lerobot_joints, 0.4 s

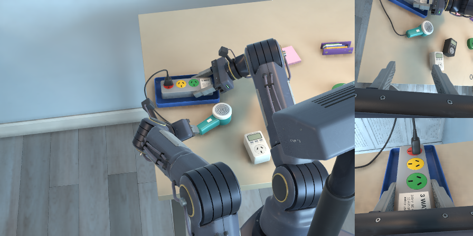R joints 43 57 -29 66 81 77 45, 518 -541 28, 74 48 -47, 55 -84 0, 58. L joints -64 47 -31 91 56 46 139, 395 -225 213, -1 -64 -77, -71 -54 45, 65. Torso joints 538. Camera -32 503 1373, 32 -53 -79, -88 -48 -4
{"right_j1.pos": 42.6, "right_j2.pos": 56.6, "right_j3.pos": -28.9, "right_j4.pos": 66.4, "right_j5.pos": 81.1, "right_j6.pos": 76.9, "right_j7.pos": 45.0, "right_grip.pos": 53, "left_j1.pos": -63.6, "left_j2.pos": 47.2, "left_j3.pos": -31.1, "left_j4.pos": 90.6, "left_j5.pos": 55.5, "left_j6.pos": 46.3, "left_j7.pos": 138.5, "left_grip.pos": 59, "t1.pos": 538.0}

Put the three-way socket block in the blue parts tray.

{"right_j1.pos": 42.9, "right_j2.pos": 57.2, "right_j3.pos": -28.7, "right_j4.pos": 66.1, "right_j5.pos": 81.2, "right_j6.pos": 76.6, "right_j7.pos": 44.6, "right_grip.pos": 66, "left_j1.pos": -63.6, "left_j2.pos": 47.2, "left_j3.pos": -31.1, "left_j4.pos": 90.6, "left_j5.pos": 55.5, "left_j6.pos": 46.3, "left_j7.pos": 138.5, "left_grip.pos": 59, "t1.pos": 538.0}
